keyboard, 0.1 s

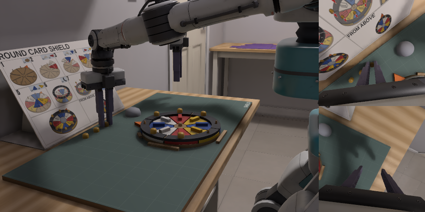R 71 255 1256, 1 100 0, 17 0 99, 71. L -180 331 932, -3 100 4, 81 0 58, 16. Base. Camera 359, -1 29 96, 100 2 0

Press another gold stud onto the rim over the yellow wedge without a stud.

L> r14 x16
